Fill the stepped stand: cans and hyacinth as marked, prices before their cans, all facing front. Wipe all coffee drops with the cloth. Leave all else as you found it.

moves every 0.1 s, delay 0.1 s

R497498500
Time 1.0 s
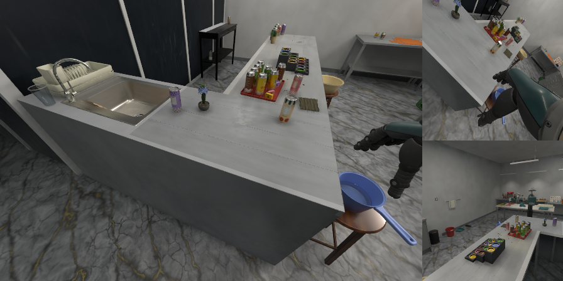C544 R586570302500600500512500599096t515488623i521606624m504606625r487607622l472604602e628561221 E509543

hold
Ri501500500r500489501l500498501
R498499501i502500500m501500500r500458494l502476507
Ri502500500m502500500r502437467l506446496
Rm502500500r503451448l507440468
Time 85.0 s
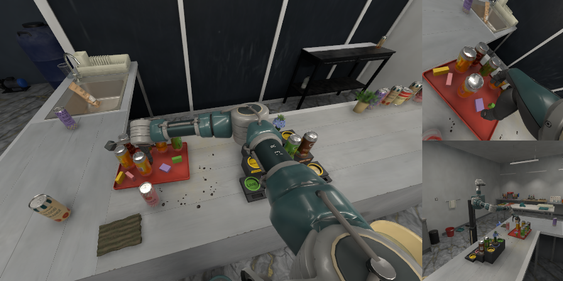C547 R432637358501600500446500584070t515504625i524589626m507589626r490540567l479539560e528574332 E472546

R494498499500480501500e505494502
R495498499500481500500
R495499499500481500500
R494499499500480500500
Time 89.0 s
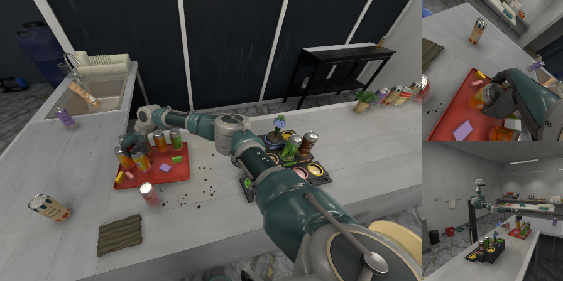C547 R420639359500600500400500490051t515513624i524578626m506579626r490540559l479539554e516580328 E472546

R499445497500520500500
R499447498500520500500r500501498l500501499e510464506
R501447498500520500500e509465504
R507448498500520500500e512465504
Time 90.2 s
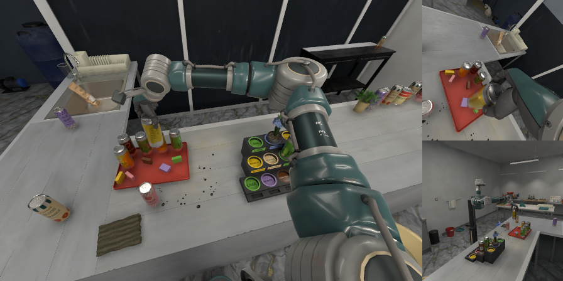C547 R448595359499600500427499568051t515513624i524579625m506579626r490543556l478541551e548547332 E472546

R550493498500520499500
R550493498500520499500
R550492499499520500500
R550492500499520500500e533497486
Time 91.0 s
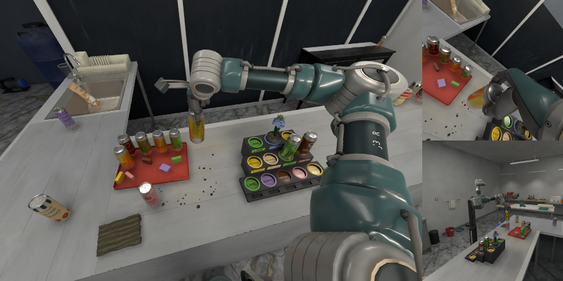C547 R492590362499600500479500598051t515513624i524579625m506579626r490543556l478541551e580546321 E472546

R549492505500520499500
R549491506500520500500
R549491507500520500500e523502482
R549492509500520499500
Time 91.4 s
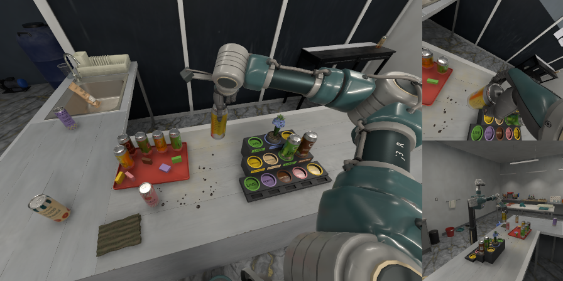C547 R512587365499600500508500600051t515513624i524579625m506579626r490543556l478541551e590548314 E472546

R549492510500520499500
R548493512500520499500
R548492513500520500500
R548492513500520500500
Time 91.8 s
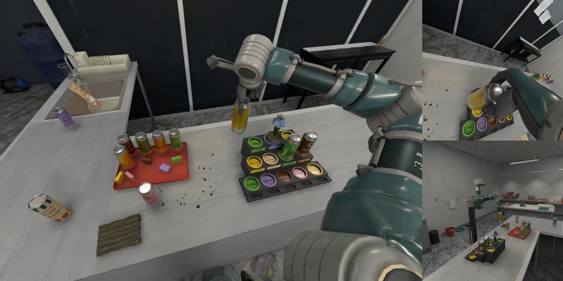C547 R532584371500600500536500593051t515513624i524579625m506579626r490543556l478541551e597550309 E472546

R548492514500520499500
R547492516500520499500
R546492517500521500500
R546492517500521500500
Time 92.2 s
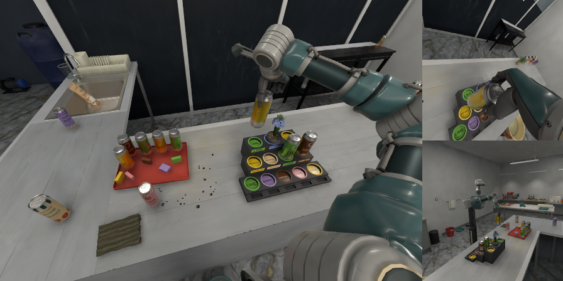C547 R552582379499600500561501579051t515513624i524579625m506579626r490543556l478541551e599551306 E472546

R546492517500520499500e501496498
R546492518500520499500
R545491519501520499500
R545492519501520499500
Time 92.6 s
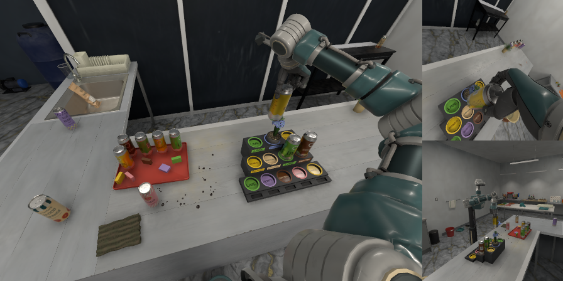C547 R571579387500600499581501558051t515513624i524579625m506579626r490543556l478541551e598550307 E472546

R545492519501520499500
R546494518500520500500
R545498518500520500500
R541510516500520499500
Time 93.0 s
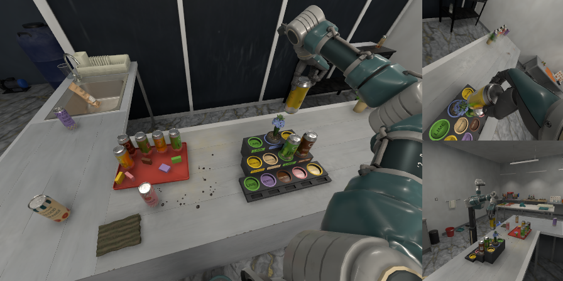C547 R590578396499600499594501533051t515513624i524579625m506579626r490543556l478541551e594548311 E472546

R535522514501520499500
R524536509501520499500e482504516
R512544504501520499500e481507517
R504548500501520499500
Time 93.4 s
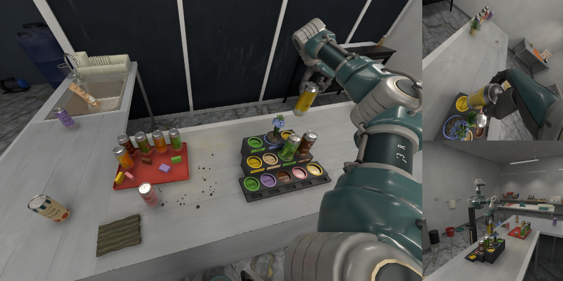C547 R600592401500600499600500505051t515513624i524579625m506579626r490543556l478541551e587550316 E472546

R500548498501520500500
R499547497500519500500
R499544497500516500500
R499535497500510500500
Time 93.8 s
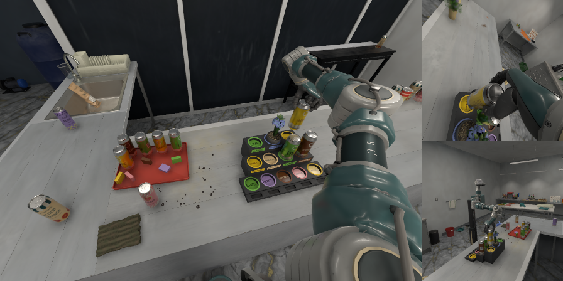C547 R601612402500600500598500478051t515513624i524579625m506579626r490543556l478541551e579557322 E472546

R499525497
R499512497
hold
hold
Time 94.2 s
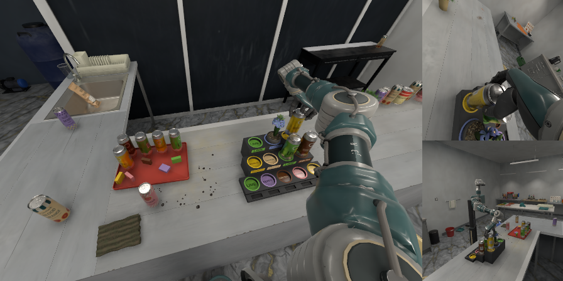C547 R601619402500600500597500475051t515513624i524579625m506579626r490543556l478541551e576560323 E472546

hold
hold
hold
hold
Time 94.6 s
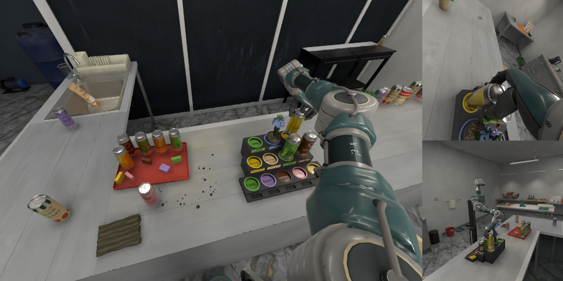C547 R601619402500600500597500475051t515513624i524579625m506579626r490543556l478541551e576560324 E472546

R499497495
R498496495
hold
hold
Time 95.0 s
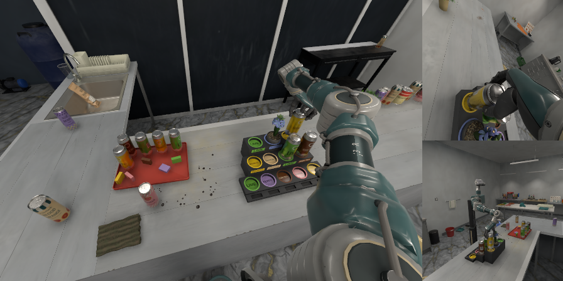C547 R601619401500600500597500475051t515513624i524579625m506579626r490543556l478541551e577560323 E472546

hold
R499501498
R500503498499500501500
R500507498t500523496m500488497
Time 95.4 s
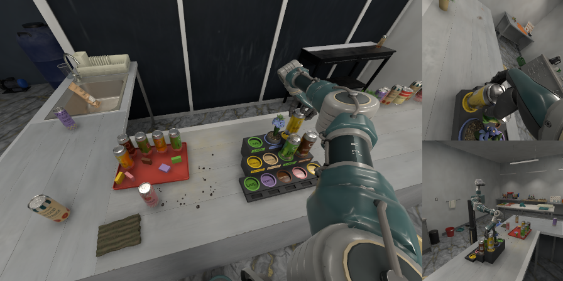C547 R601620402499600499597500475051t515513624i524579625m506579626r490543556l478541551e576561324 E472546

R499509497499500501500
R498510497
R499508496
R499506496
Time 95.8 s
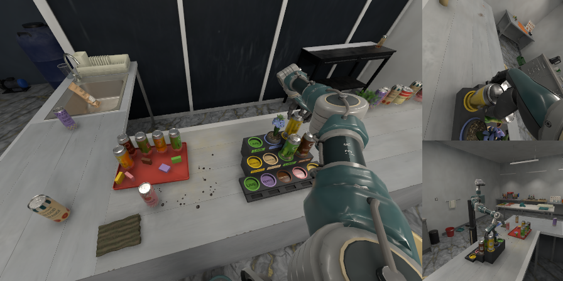C547 R601624402498600498597501475051t514513624i524579625m507579626r490543556l478541551e574563325 E472546

R500505496
hold
hold
hold
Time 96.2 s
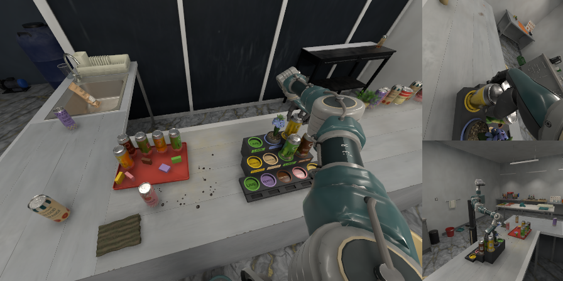C547 R601626402498600498597501475051t514513624i524578625m507579626r490543556l478541551e574564325 E472546

R499499497t501517498i499493500m500491498
Rt500506500i500498500m500497500
Rt500499500i500501500m500501500
Rt500499500m500501500
Rt500499500i500502500m500502500
Rt500498500i500502500m500502500
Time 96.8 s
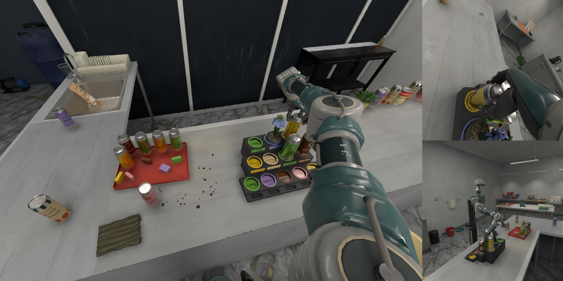C547 R601626402498600498597501475054t515510625i524580625m507580626r490543556l478541551e573564325 E472546

Rt500496500i500505500m500506500r500499501l500499501
Rt500497500m500505500r500499502l501498503
Rt500499500r500498506l501498505
Rt500501500r500499504
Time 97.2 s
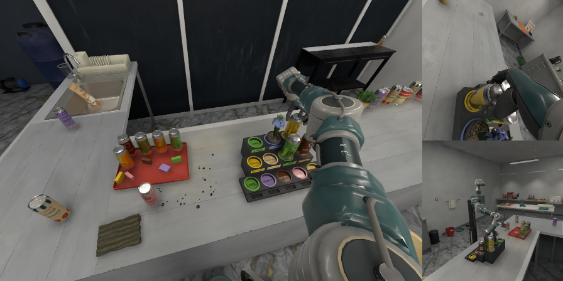C547 R601626402498600498597501475062t515507625i524584625m507585626r490542557l478540552e573564325 E472546

R498497496t500499500i499502500m500502500
R498486496r500498503l500500502
R499474497500499499500m500501499r500498503
R498465497499493499500i500501500r500499503e509482496
